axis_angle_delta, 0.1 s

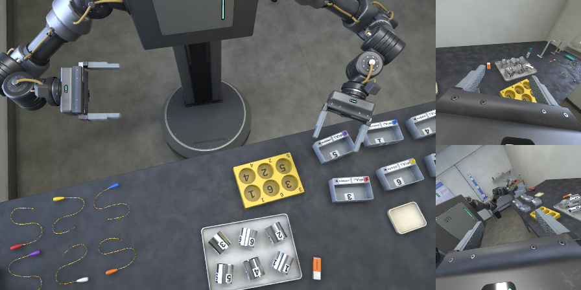R 360 -224 350, 11 99 -7, 96 -12 -26, 110. L 536 317 250, 82 -50 -27, -52 -85 -3, 95. Camera 753 -25 988, -32 4 -95, 15 99 -1

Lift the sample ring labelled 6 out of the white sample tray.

right position: 0.0 0.0 0.0
left position: 3.7 -3.3 -2.0; rotation: 0.41 0.87 0.28 5.4; gripper: 9.1
